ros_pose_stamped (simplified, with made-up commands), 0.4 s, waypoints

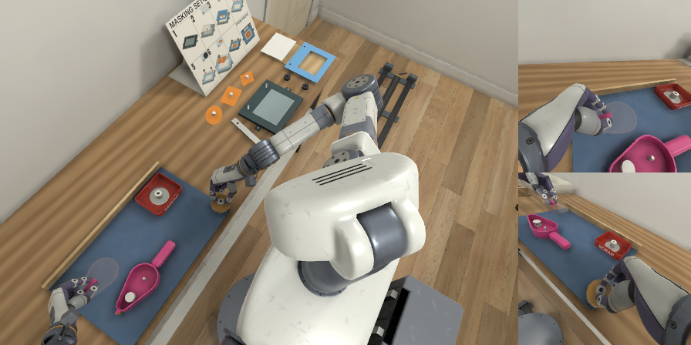R 361 -165 858, -14 38 -91, 94 34 1, 8, tips 15 29 124, 16 61 125, 7 44 69, -10 40 61, -21 40 55. L 497 232 881, 1 -68 -73, -100 -1 0, 0, tips 16 -37 125, 15 -60 126, 7 -44 66, -10 -42 59, -22 -41 53. Base. Camera 120 156 1789, 18 -45 -88, -85 -52 9
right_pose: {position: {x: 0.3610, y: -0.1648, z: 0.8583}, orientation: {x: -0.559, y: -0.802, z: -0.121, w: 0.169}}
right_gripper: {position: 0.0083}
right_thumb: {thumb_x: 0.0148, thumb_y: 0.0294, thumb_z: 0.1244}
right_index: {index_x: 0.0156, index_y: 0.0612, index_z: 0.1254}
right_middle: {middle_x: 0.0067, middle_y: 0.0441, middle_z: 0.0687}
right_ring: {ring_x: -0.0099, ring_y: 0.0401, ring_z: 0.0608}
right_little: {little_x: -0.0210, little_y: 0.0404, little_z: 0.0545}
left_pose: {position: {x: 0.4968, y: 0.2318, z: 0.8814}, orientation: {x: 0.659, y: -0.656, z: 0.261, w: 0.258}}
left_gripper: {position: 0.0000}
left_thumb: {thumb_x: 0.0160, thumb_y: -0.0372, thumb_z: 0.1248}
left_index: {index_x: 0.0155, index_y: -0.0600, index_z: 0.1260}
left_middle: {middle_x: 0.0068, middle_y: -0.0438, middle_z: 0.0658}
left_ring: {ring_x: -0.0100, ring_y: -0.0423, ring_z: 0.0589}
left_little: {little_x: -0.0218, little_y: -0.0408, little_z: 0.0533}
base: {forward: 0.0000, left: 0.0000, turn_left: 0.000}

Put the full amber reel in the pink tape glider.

right_pose: {position: {x: 0.3729, y: -0.0930, z: 0.8811}, orientation: {x: -0.559, y: -0.803, z: -0.121, w: 0.169}}
right_gripper: {position: 0.0000}
right_thumb: {thumb_x: 0.0168, thumb_y: 0.0345, thumb_z: 0.1233}
right_index: {index_x: 0.0164, index_y: 0.0558, index_z: 0.1239}
right_middle: {middle_x: 0.0067, middle_y: 0.0441, middle_z: 0.0657}
right_ring: {ring_x: -0.0099, ring_y: 0.0416, ring_z: 0.0582}
right_little: {little_x: -0.0210, little_y: 0.0409, little_z: 0.0525}
left_pose: {position: {x: 0.4967, y: 0.2320, z: 0.8815}, orientation: {x: 0.660, y: -0.655, z: 0.261, w: 0.260}}
left_thumb: {thumb_x: 0.0171, thumb_y: -0.0444, thumb_z: 0.1227}
left_index: {index_x: 0.0166, index_y: -0.0527, index_z: 0.1236}
left_middle: {middle_x: 0.0067, middle_y: -0.0439, middle_z: 0.0660}
left_little: {little_x: -0.0212, little_y: -0.0407, little_z: 0.0525}
base: {forward: 0.0000, left: 0.0003, turn_left: -0.001}
